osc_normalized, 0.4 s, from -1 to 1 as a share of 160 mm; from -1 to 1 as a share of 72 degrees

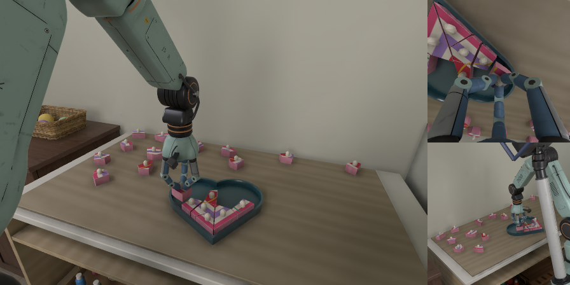R 429 -18 83, 1 1 -100, 28 96 2, 8, tips 0 -12 143, 11 6 143, -10 6 143. Base. Camera -73 -270 452, 87 28 -40, 32 -95 2

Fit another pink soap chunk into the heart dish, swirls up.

[0.003, -0.013, -0.041, -0.018, 0.012, -0.096, 1.00, 0.000, 0.000, 0.000, 0.000, 0.000, 0.000, 0.000, 0.000, 0.000, 0.000, 0.000, 0.000]
